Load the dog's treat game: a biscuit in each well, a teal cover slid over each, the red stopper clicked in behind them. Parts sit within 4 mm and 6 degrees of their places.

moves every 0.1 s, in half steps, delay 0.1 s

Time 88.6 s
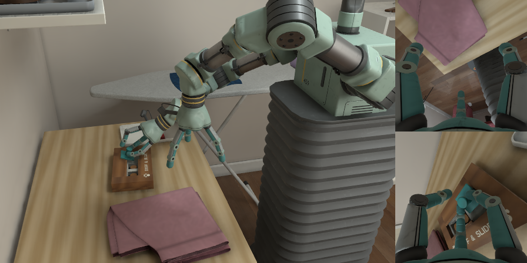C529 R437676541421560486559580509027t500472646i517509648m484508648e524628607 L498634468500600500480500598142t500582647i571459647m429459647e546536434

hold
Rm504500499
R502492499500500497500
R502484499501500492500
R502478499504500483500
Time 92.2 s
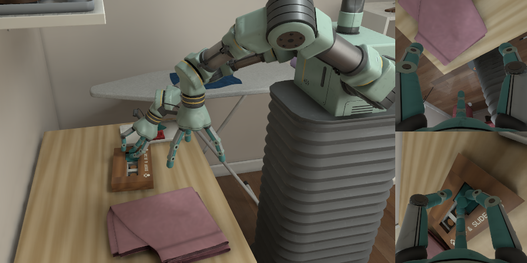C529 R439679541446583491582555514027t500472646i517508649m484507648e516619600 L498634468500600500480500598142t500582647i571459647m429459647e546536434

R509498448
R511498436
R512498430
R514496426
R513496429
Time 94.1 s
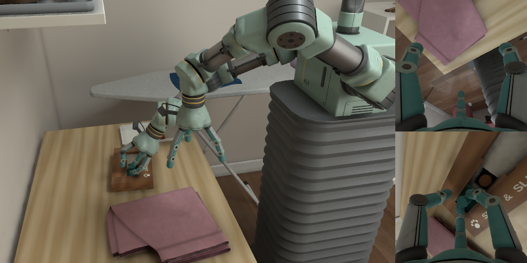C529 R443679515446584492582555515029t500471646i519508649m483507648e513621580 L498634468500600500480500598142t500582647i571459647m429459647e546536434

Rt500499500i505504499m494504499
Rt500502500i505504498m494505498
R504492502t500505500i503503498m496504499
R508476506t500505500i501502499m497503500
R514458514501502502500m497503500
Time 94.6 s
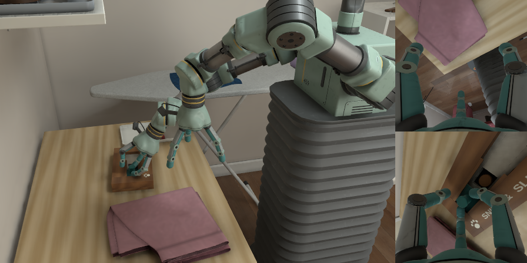C529 R443679515446584492582555515039t500470646i524513647m478512646e513621580 L498634468500600500480500598142t500582647i571459647m429459647e546536434

R521442535501508502500m499501500
R529440557500514503500
R530452589500524503500i499500500m501499500
R531468612498530504500
R531480628499536506500
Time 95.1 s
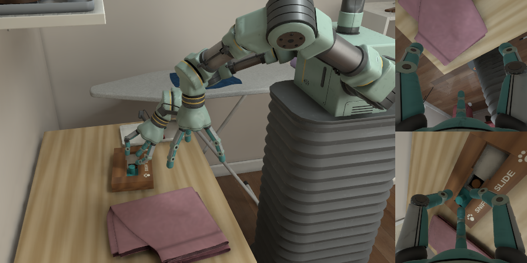C529 R447669523444583495582556509039t500473646i524514647m476514647e513618589 L498634468500600500480500598142t500582647i571459647m429459647e546536434

R532486635499540506500
R532490635501542504500
R530494636501544504500
R532496635502546506500
R532500635502546506500
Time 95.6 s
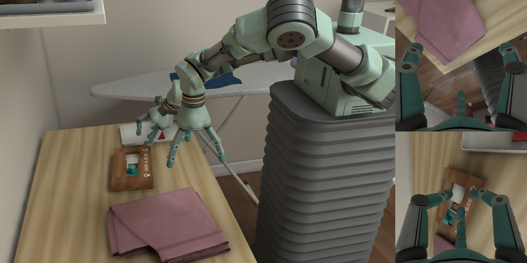C529 R453667551442581511580559486038t500473646i523514647m476513647e518618608 L498634468500600500480500598142t500582647i571459647m429459647e546536434

R532502635504546507500
R531506633502544506500
R531510633502542506500
R531512633502540506500
R530514629504538505500
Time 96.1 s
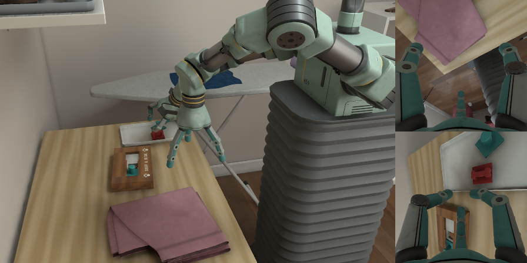C529 R459668579445578530569563463038t500473646i523514647m476513647e526617623 L498634468500600500480500598142t500582647i571459647m429459647e546536434

R525516620504534505500
R514524601503526503500
R501530580503516503500
R497524549501508502500
hold
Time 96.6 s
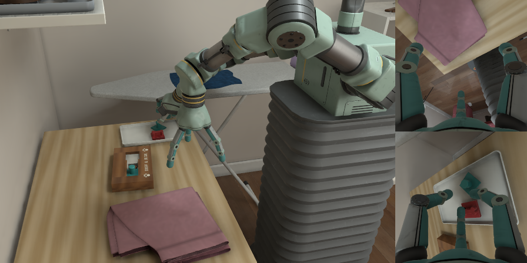C529 R463673603451576543557565450038t500473646i523514647m476513647e534615633 L498634468500600500480500598142t500582647i571459647m429459647e546536434

hold
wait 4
R503498497
hold
hold
R493512504t500499500i501500500m499501500
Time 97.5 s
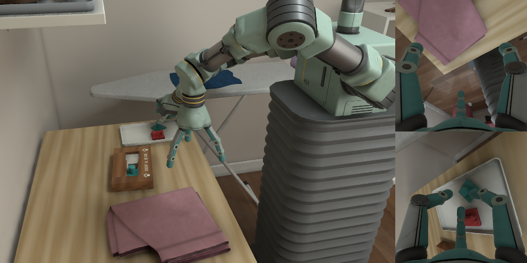C529 R463675606451575544556566450038t500473646i523514647m476513647e535616634 L498634468500600500480500598142t500582647i571459647m429459647e546536434

R485526510
R477538516502502499500
R477538519
R479532518
R486526514
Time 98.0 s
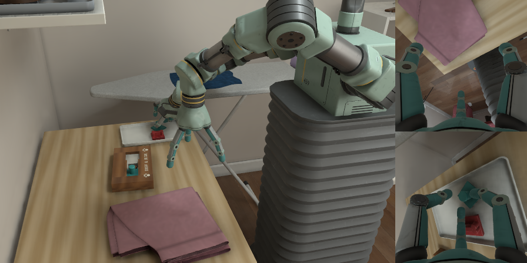C529 R459681609452576544556565449040t500472646i524514647m476514647e535618633 L498634468500600500480500598142t500582647i571459647m429459647e546536434

R491514508
hold
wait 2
Ri497498501m503498501
hold
hold
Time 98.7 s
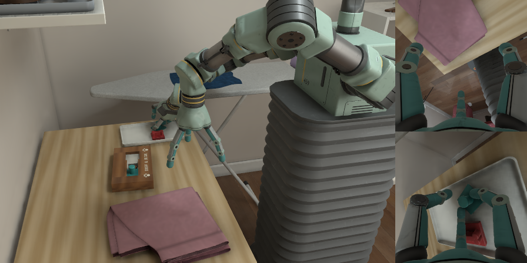C529 R457684611452576544556566450039t500472646i524513647m476514647e535619631 L498634468500600500480500598142t500582647i571459647m429459647e546536434

R504496499i497499501m503498501
Ri497499501m503498501
hold
Ri496498500m504498500
Ri496497499m504498499
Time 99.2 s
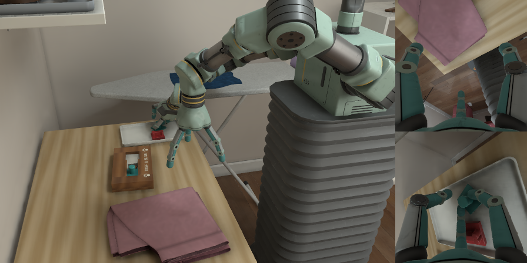C529 R457684611452576544556566449033t500472646i520511649m480511649e535619632 L498634468500600500480500598142t500582647i571459647m429459647e546536434

Ri495497499m505497499
Ri495497499m505497499
Ri495498499
Ri494498498m505498499
Rm506499498
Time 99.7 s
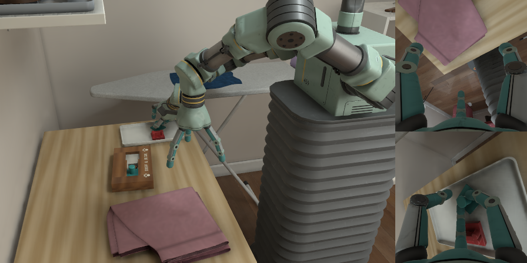C529 R457684611452576544556566449027t500472646i516508649m483508648e535619632 L498634468500600500480500598142t500582647i571459647m429459647e546536434

hold
R503488497
R503472495m506499499
R504454486500498500500
R502438475500494500500
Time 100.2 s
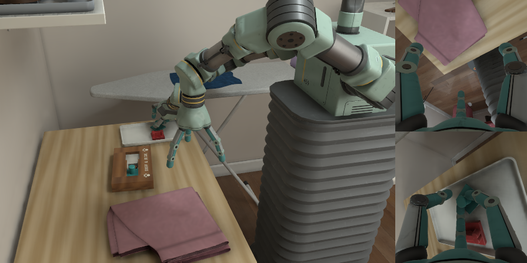C529 R457683611452576544556565449026t500472646i516508648m484508649e535619632 L498634468500600500480500598142t500582647i571459647m429459647e546536434

R497434453500486500500
R489440428500476500500
R481452406500466500500
R477466391500460500500
R475474386500456500500
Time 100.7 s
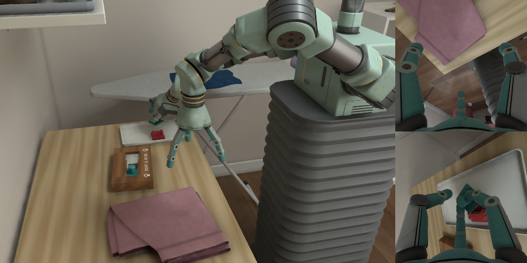C529 R456672601447576539562565456026t500472646i516508648m484508649e532615631 L498634468500600500480500598142t500582647i571459647m429459647e546536434

R473480387501456502500
R474484388501454502500
R473486390500454503500
R474488391498454501500
R473492390498456501500
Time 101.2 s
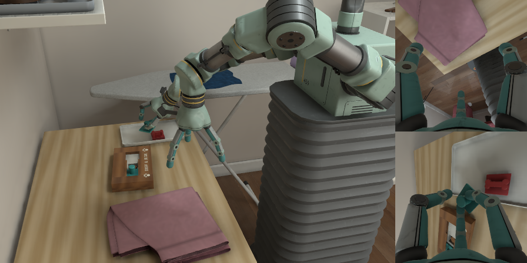C529 R449668577438575521572566478026t500472646i516508648m484508649e526616623 L498634468500600500480500598142t500582647i571459647m429459647e546536434

R473494387500456500500
R472498385500458500500
R473502390500460500500
R475506398500466500500
R482514416500474500500
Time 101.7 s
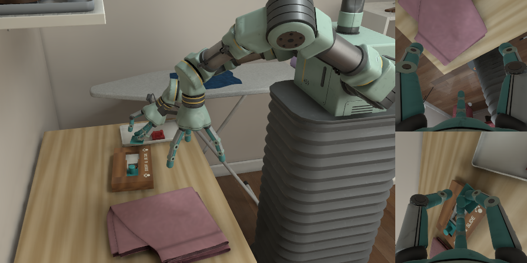C529 R443668554434575501575566501026t500472646i516508648m484508649e520617612 L498634468500600500480500598142t500582647i571459647m429459647e546536434

R488524439500484500500
R495526463
R499518483498496501500
hold
hold
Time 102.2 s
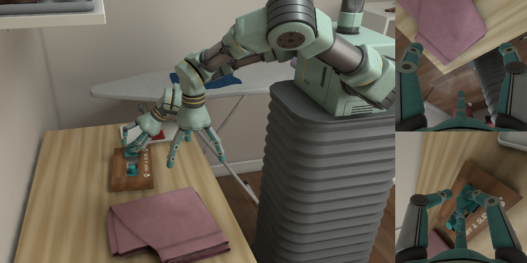C529 R440673541435576493575565510026t500472646i516508648m484508649e517619604 L498634468500600500480500598142t500582647i571459647m429459647e546536434

hold
hold
hold
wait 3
R503500503498498494500
R504504505495496491500
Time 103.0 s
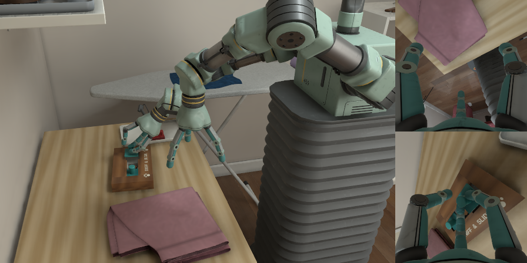C529 R440673541435575492575566510026t500472646i516508648m484508649e517619604 L498634468500600500480500598142t500582647i571459647m429459647e546536434

R504506507493494488500
R505508506490494488500
R504508505
R501508502
R499506498499498498500
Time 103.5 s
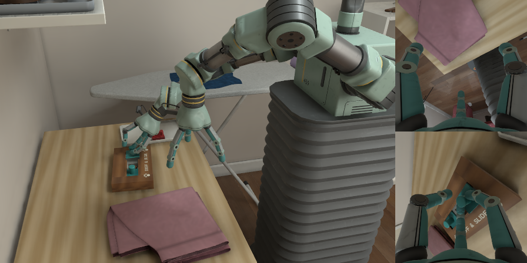C529 R440675542441579486579561509026t500472646i516508648m484508649e518618606 L498634468500600500480500598142t500582647i571459647m429459647e546536434

R497502497
R499502498
R502504499499500506500
R504508499499500508500
R508510501497500513500
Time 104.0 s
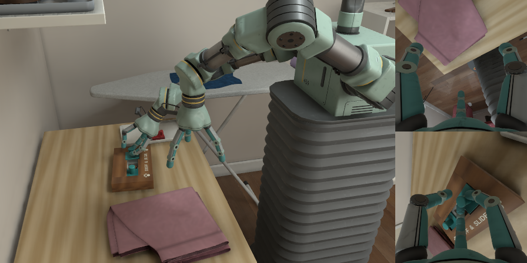C529 R439677542440579485579561509026t500472646i516508648m484508649e518619606 L498634468500600500480500598142t500582647i571459647m429459647e546536434

R508508501497500513500
R508508501499500511500
hold
hold
hold
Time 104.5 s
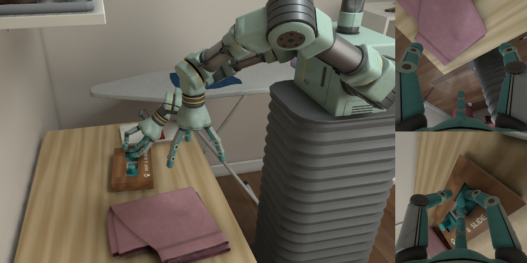C529 R440679542435574484574567509026t500472646i516507648m484508649e520622607 L498634468500600500480500598142t500582647i571459647m429459647e546536434

hold
hold
hold
R503500500
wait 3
R504498489
R506498476
R508498460
R510498450
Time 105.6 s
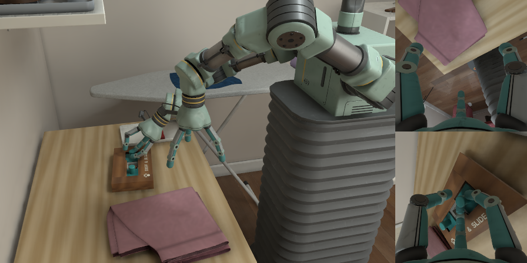C529 R440679540435574484574567509025t500472646i516507648m484507649e520623606 L498634468500600500480500598142t500582647i571459647m429459647e546536434

R510498447
R512498449
R508498457
R507496465
hold
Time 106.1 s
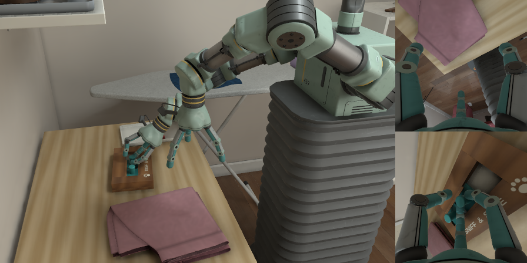C529 R442679530435574484574567509025t500472646i516506648m484507649e518624599 L498634468500600500480500598142t500582647i571459647m429459647e546536434

R504498489
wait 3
Ri496500499m504500499
Ri499500500m501500500
Rt500499500i501500500m499501500
Rt500497500i502501500m498502500
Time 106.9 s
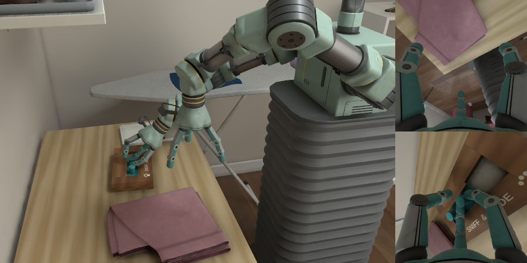C529 R442679528435574484574567509026t500472646i516506648m484507649e518625597 L498634468500600500480500598142t500582647i571459647m429459647e546536434

Rt500496500i503503500m497502500
R503496500t500495500i504503500m496503500
Rt500489500i514510499m486509498
Rt500492500i511509499m488509498
Rt500497500i508507499m492507498
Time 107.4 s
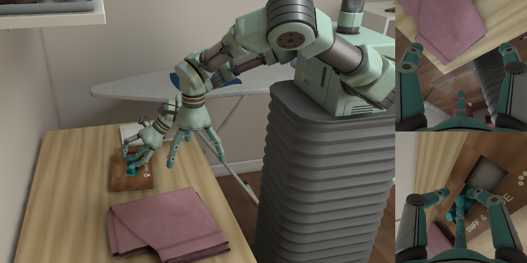C529 R442679528435574484574567509040t500465646i522510648m478510649e518625597 L498634468500600500480500598142t500582647i571459647m429459647e546536434

Rt500503500i504505499
R503494500t500505500
R509478505i502504500
R517458511500502500500
R525444526500514500500i500501500
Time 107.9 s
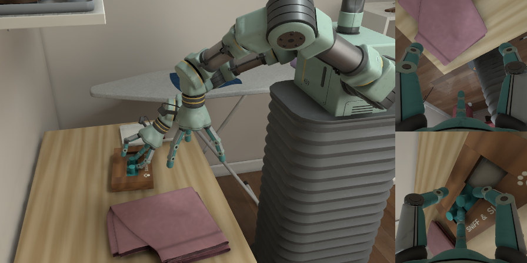C529 R443678529435574484574567509053t500465646i530517646m470517647e518625597 L498634468500600500480500598142t500582647i571459647m429459647e546536434

R529442538501530502500i499499500
R528454552501542502500
R526468559503548500500
R523482562502550499500
R520488561502550499500
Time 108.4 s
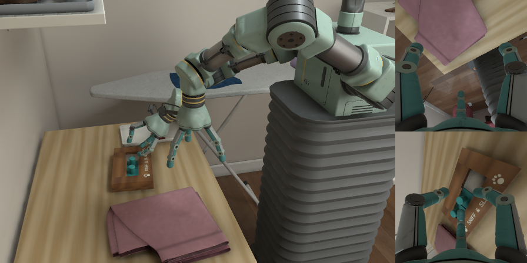C529 R447669537433574498574567495053t500466646i529517646m470517647e518623602 L498634468500600500480500598142t500582647i571459647m429459647e546536434

R519492557503550500500
R519494557504550499500
R519494554504550499500e499506483
R516494554502550499500
R516496554502550499500
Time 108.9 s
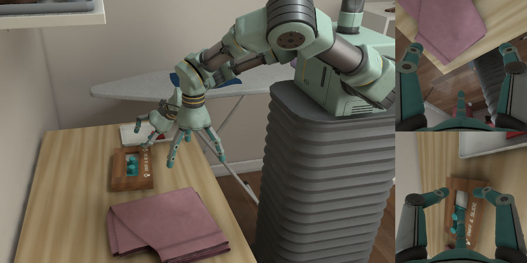C529 R451668550437575522568567470053t500466646i529517646m470517647e519625601 L498634468500600500480500598142t500582647i571459647m429459647e546536434

R516498554502550499500
R518500556503548497500
R516498554502548499500
R518500556502548499500
R516500557502550499500
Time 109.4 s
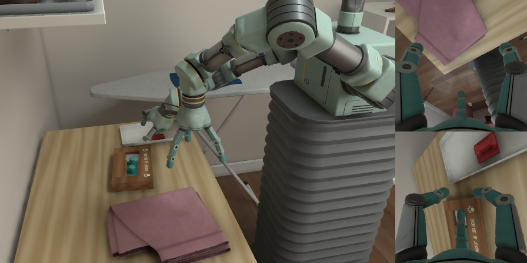C529 R454668562449575543555566449053t500466646i529517646m470517647e519627598 L498634468500600500480500598142t500582647i571459647m429459647e546536434

R519502560502550499500
R517504561502550499500
R520508564500550497500e491484502
R518512566500548497500e483464511
R514518569502542499500e483458520
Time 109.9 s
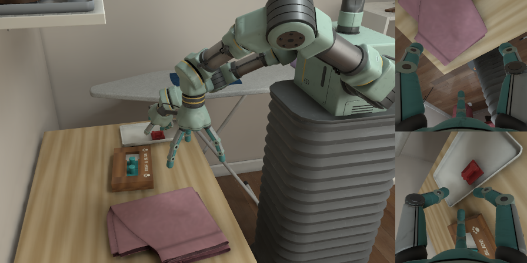C529 R458669575468575558535566433053t500466646i529517646m470517647e520628597 L498634468500600500480500598142t500582647i571459647m429459647e546536434

R510524568502534499500e494476518
R507520549
R505510525500510500500
hold
hold
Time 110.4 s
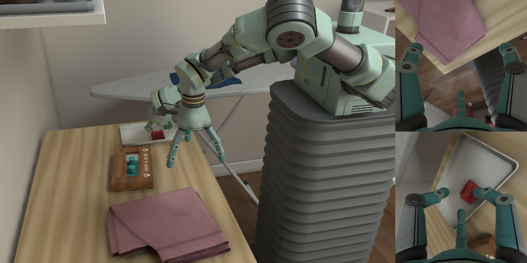C529 R460674587483575564520566428053t500466646i529517646m470517647e518623601 L498634468500600500480500598142t500582647i571459647m429459647e546535434

hold
hold
hold
R506494498
hold
hold
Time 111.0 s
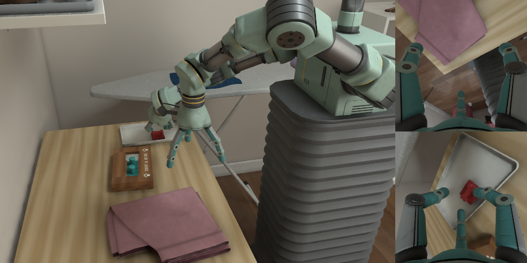C529 R460674587483575564520566428053t500466646i529517646m470517647e518623601 L498634468500600500480500598142t500582647i571459647m429459647e546535434

hold
hold
R498510510t500493500i507504500m494503499
R494524521
R493538529499500498500m495503500
R494538531
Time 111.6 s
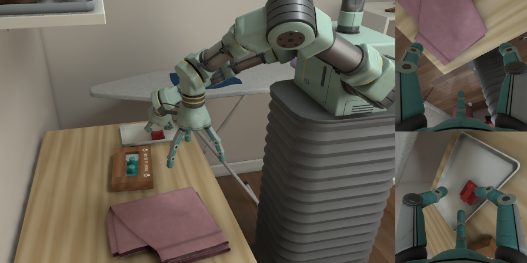C529 R460675588483575564520566428062t500461646i534520646m466519646e519624601 L498634468500600500480500598142t500582647i571459647m429459647e546535434

R496532527
R497524521
R499514511
hold
hold
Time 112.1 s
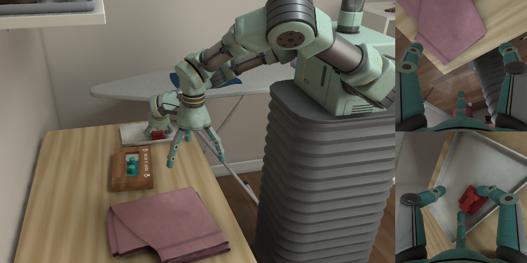C529 R458683593483576563521565427067t500459646i536521646m464521647e520626602 L498634468500600500480500598142t500582647i571459647m429459647e546535434

hold
Ri495497501m506497500
Ri497498501m504498501
Ri497498501m504498501
Ri496497501m504497501
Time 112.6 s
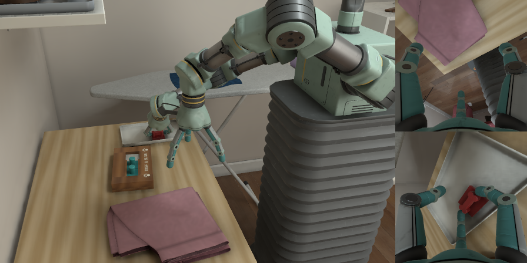C529 R458683593483576563521566427062t500459646i533519647m468519647e520626602 L498634468500600500480500598142t500582647i571459647m429459647e546535434

Ri495497500m505497500
Ri495497500m506497500
Ri494497500m507497499
hold
hold
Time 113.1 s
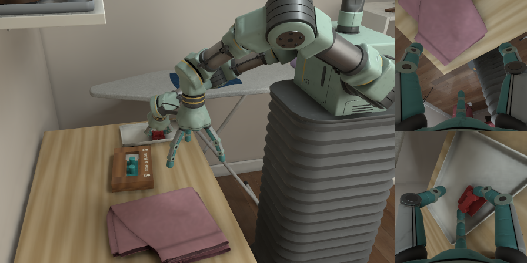C529 R458683593483576563520566427057t500459646i531517648m471516648e520626602 L498634468500600500480500598142t500582647i571459647m429459647e546535434

Ri494499499m505499499
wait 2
R505480496
R504462492498498501500
R500442482498492501500
R497436471500482500500
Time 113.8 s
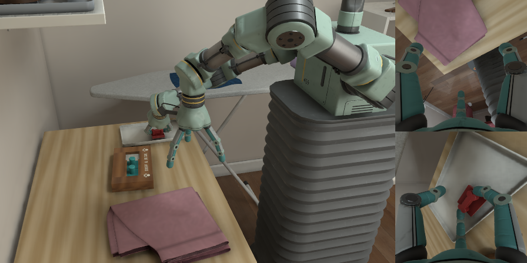C529 R458680593482576563521565427057t500459646i531516649m471515648e520626603 L498634468500600500480500598142t500582647i571459647m429459647e546535434

R494440458501470502500
R490452451501460502500
R488464445500456500500
R485476445502454499500
R484482443502454499500
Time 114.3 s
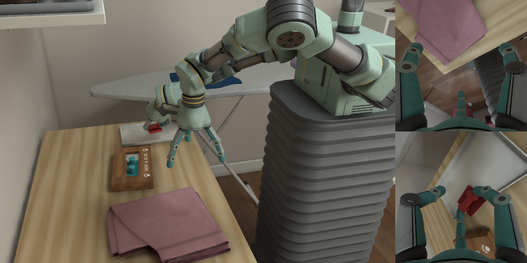C529 R455670584468576557537565434057t500459646i531516649m471515648e519622605 L498634468500600500480500598142t500582647i571459647m429459647e546535434

R484486446500452500500
R485486448498452501500
R485488450498454501500
R486490449500454500500
R485490450500454500500
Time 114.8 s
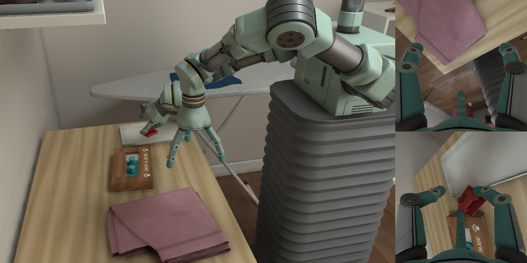C529 R451668573451576544556566450057t500459646i531516649m471515648e519621605 L498634468500600500480500598142t500582647i571459647m429459647e546535434

R485490450500454500500
R485490450500454500500
R485492450500454500500
R485494450500452500500
R483496449498452501500
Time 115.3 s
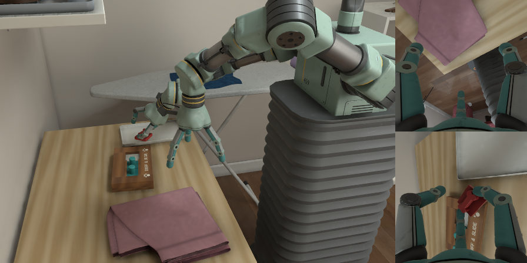C529 R447667562440576526570565471057t500459646i531516649m471515648e519619607 L498634468500600500480500598142t500582647i571459647m429459647e546535434

R485496448498452501500
R484496446500454503500
R482496444501454502500
R478500440500454500500
R478506440500454500500
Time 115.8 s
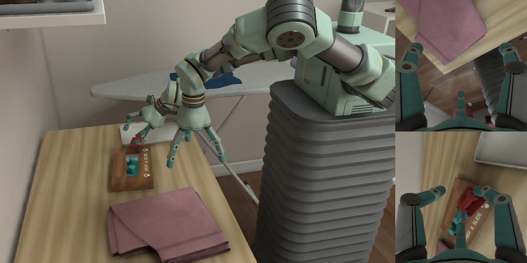C529 R442667550434575505575566496057t500459646i531516649m471515648e518618608 L498634468500600500480500598142t500582647i571459647m429459647e546535434

R482518447500464500500
R488526458500476500500
R494522474500488500500
hold
R502502496
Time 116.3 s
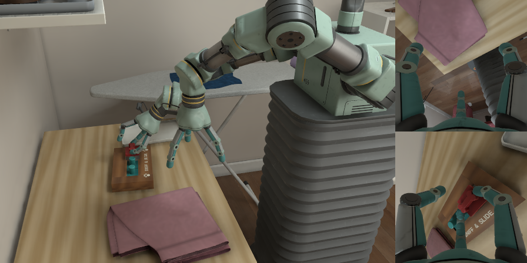C529 R439671541435576491575566511057t500459646i531516649m471515648e517618604 L498634468500600500480500598142t500582647i571459647m429459647e546535434

hold
hold
R501504502502502493500
R500510503504504486500
R500514503504504486500
R501512502
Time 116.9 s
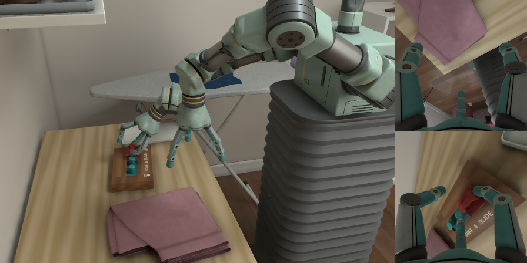C529 R438673541437577492577563511057t500459646i531516649m471515648e516618603 L498634468500600500480500598142t500582647i571459647m429459647e546535434

R500508500
R497502500
R497500500498500501500
R500502500498500504500
R503504500498500507500
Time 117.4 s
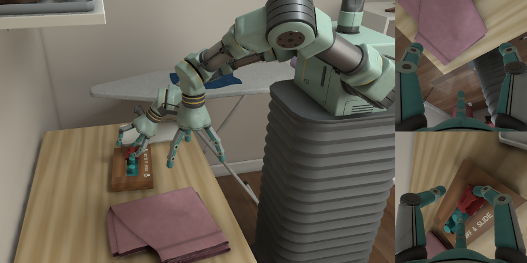C529 R438675541440580494579560511057t500459646i531516649m471515648e516618601 L498634468500600500480500598142t500582647i571459647m429459647e546535434

R508506501498500510500
R510506502499500511500
R511508501499500511500
R508506501499500508500
hold
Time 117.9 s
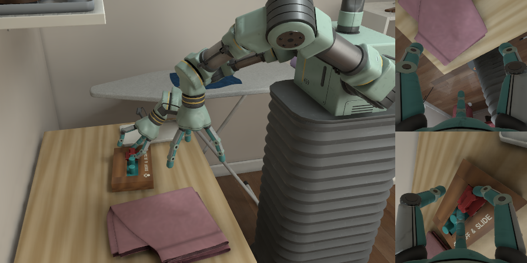C529 R438677541435576493575565510057t500459646i531516649m471515648e518621602 L498634468500600500480500598142t500582647i571459647m429459647e546535434

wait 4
R501498502
R501500502
hold
R501500502
hold
hold
